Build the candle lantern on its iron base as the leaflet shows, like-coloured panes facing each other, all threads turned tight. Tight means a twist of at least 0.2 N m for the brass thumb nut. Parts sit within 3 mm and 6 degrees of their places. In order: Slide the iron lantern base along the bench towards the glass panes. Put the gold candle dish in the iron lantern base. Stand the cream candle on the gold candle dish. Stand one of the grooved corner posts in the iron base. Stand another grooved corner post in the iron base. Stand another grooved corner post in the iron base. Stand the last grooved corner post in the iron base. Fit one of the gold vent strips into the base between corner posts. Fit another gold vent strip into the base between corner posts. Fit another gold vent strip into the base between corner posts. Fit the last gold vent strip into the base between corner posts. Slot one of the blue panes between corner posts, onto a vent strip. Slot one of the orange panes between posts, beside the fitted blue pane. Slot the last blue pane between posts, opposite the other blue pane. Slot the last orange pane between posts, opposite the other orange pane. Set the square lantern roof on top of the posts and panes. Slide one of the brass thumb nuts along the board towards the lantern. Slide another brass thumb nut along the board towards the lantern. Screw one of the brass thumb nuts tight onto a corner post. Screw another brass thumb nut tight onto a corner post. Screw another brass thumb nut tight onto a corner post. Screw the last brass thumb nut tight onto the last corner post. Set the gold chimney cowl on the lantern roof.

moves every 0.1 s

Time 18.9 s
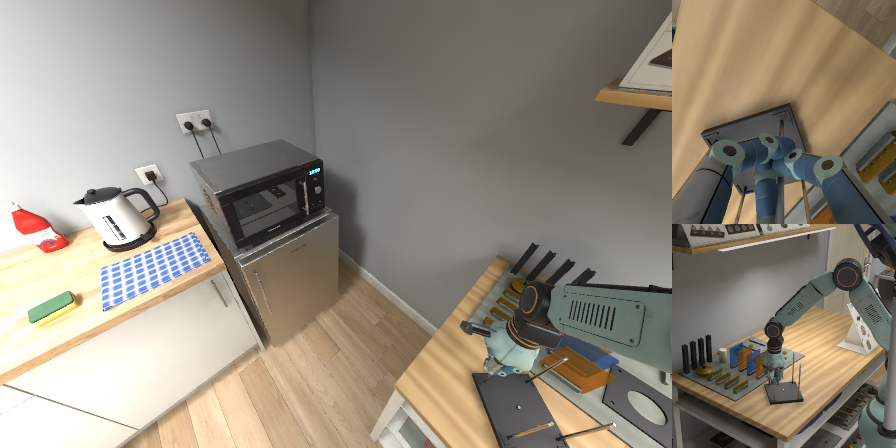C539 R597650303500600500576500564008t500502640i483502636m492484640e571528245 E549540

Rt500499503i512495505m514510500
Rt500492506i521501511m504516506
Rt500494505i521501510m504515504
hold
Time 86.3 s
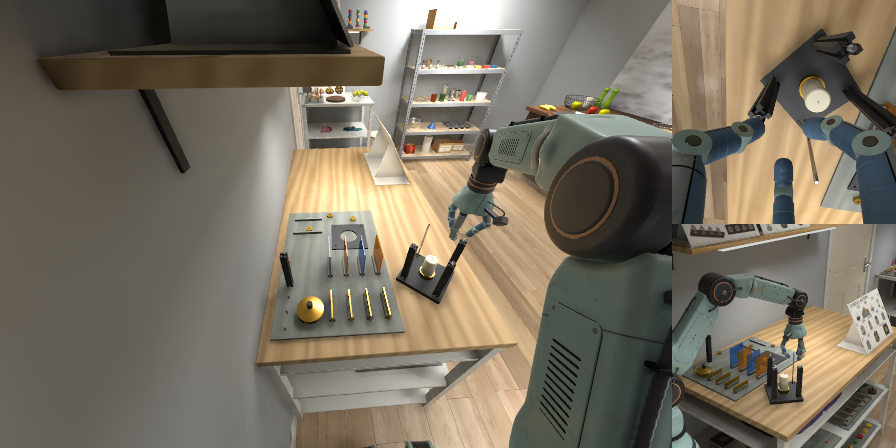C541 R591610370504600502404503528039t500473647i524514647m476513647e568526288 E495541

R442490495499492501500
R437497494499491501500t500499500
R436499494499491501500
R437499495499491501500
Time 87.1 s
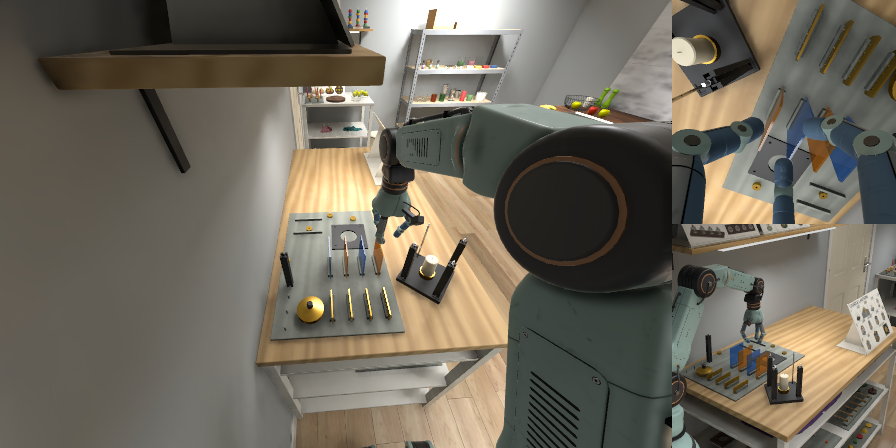C541 R536608365503600501400503502040t500472647i524514646m476513647e551522282 E495541

R436502495499491501500
R435503494499491502500
R436504494500491502500
R437504495500491501500
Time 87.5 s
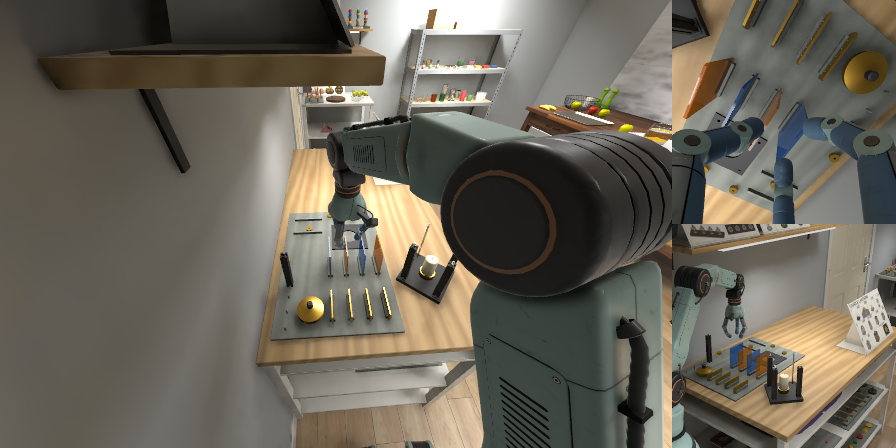C541 R512609363502600501401502490040t500472647i524514646m476513647e542524284 E495541

R436505495500491501500
R436506495499491501500
R438507494499491501500
R440509495500491502500
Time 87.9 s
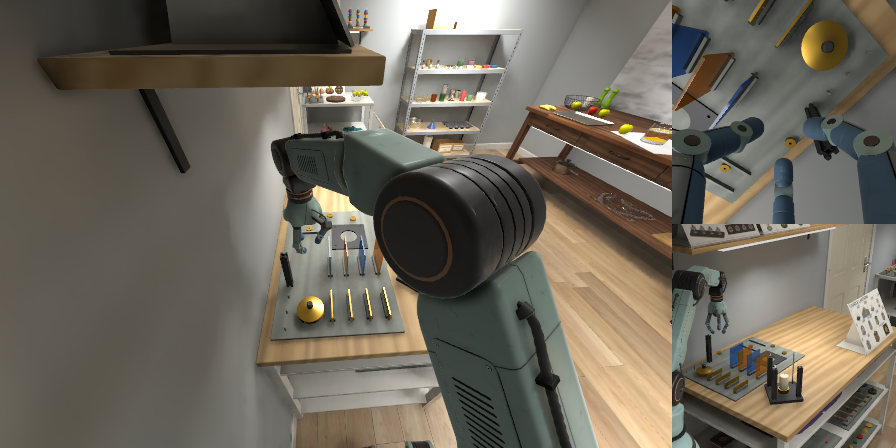C541 R481612360502600500403502475040t500472647i524514646m476513647e529531289 E495541

R445510495500492502500
R461512497500495501500
R477513498500497501500
R490509499
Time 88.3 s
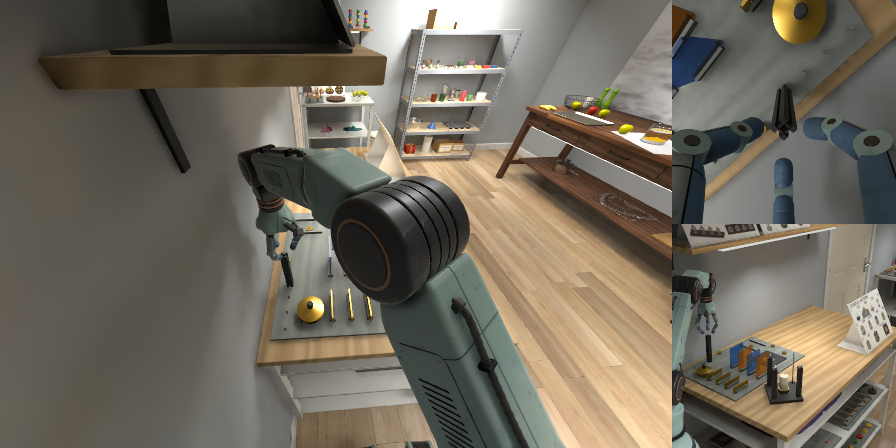C541 R466617359501600500405501468040t500472647i524514646m476513647e520538292 E495541

hold
hold
hold
R500508502
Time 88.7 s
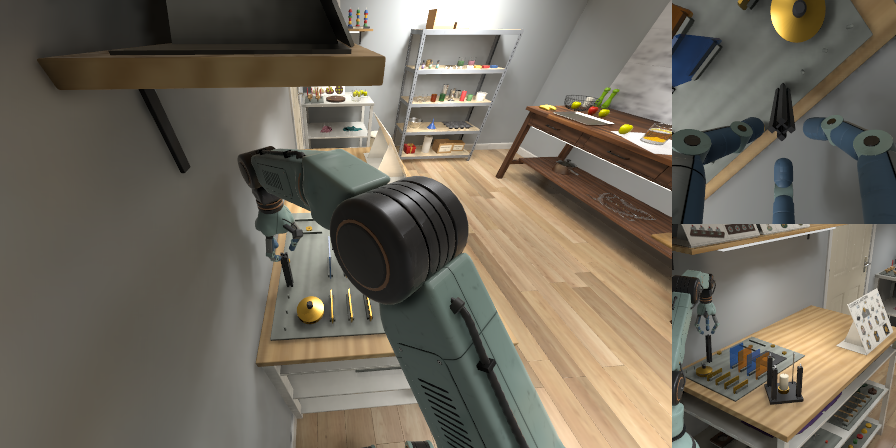C541 R466618359500600500405500468040t500472647i524514646m476513647e520538292 E495541

R501517503t500505500i496498500m505498500
R501524502
R500526500t500505500i496498500m505497500
R500528500t500505500i496498500m505497500
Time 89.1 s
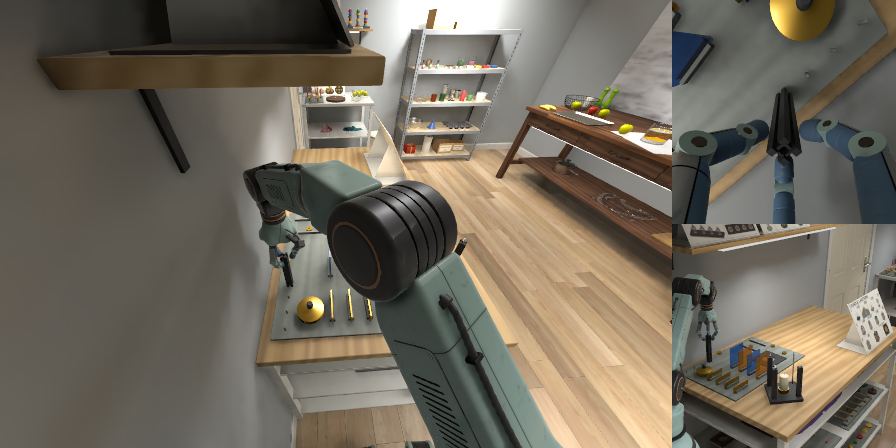C541 R466628359500600500405500468030t500477647i520512646m481511647e519541294 E495541

R500527500t500505500i496498500m505497500
R500523501t500505500i496498500m505497500
R500518500t500505500i496498500m505497500
R500510500t500505500i498499500m501499499
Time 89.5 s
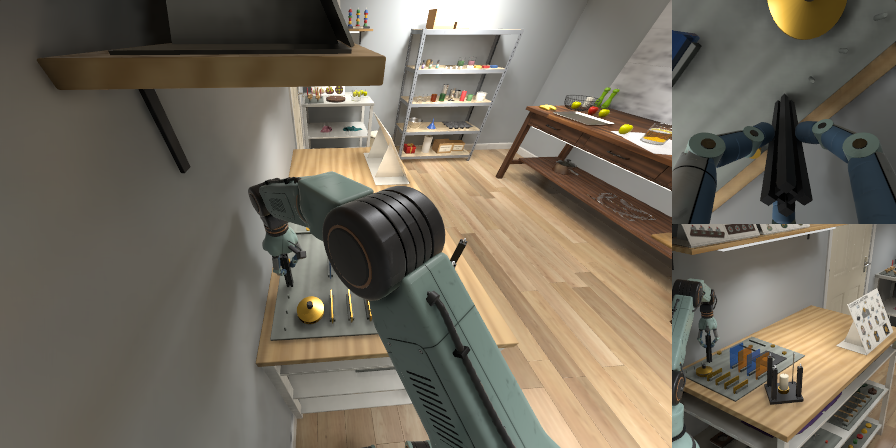C541 R466637360500600500405500468021t500482647i517510647m484509648e517544296 E495541

R500503500t500504498i494497497m507496496
Rt500508495i488493493m514493492
R500498500t500510494i485492492m517491491
R500489500t500508496i489494494m513494493
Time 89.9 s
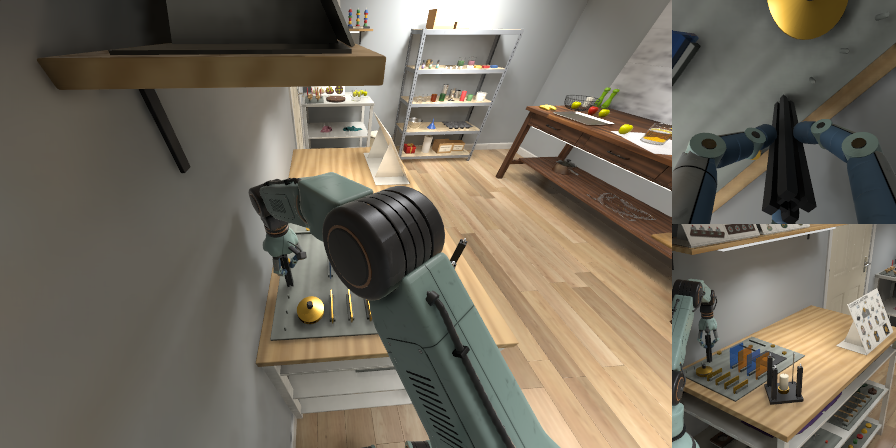C541 R466637360500600500405500468017t500485645i517508646m486507646e517544296 E495541

R502477500500501500500t500507497i488495495m512495494
R508464501500508500500
R517456503500516500500i487495494m512497495
R528457506500526500500t500507497i485494493m513496494
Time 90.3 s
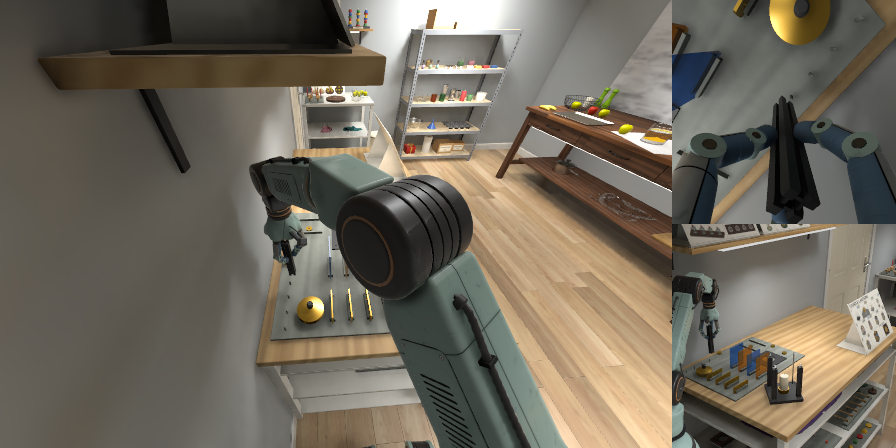C541 R471621361500600500401500485017t500485645i517509646m486507646e521539293 E495541

R537463508499535500500t500508496i483493491m515495492
R540472508499539500500t500509495i482492490m517494491
R541476509500541500500
R540481509500539500500t500509496
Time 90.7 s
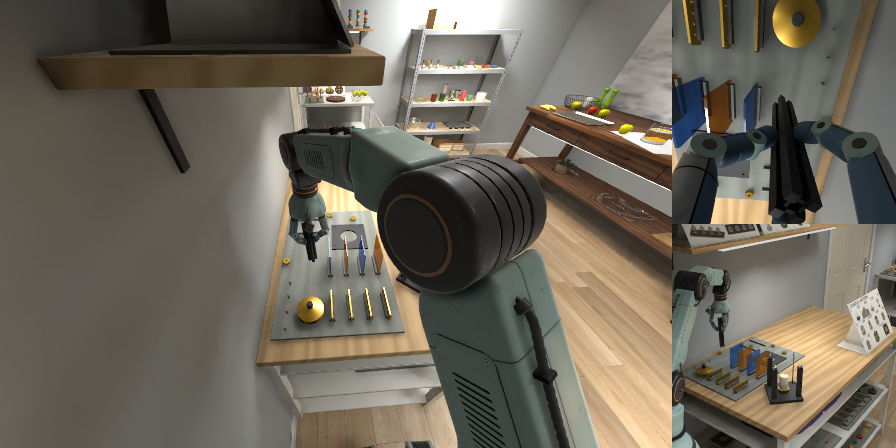C541 R489609364499600500409499542016t500486645i517509646m486507646e531532290 E495541

R541483509499540500500i482493491
R540485508499539499500
R541486509500540499500
R541488508500540500500
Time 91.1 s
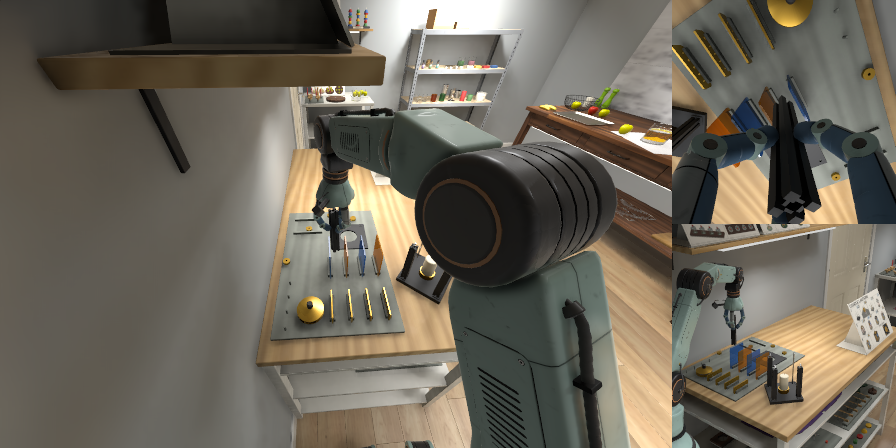C541 R506603368499600500448500586016t500486645i517509646m486507646e538528289 E495541

R541488508500540500500
R541489509500540499500t500508496i482494490m517495491
R541490509500540499500
R540491509500539500500
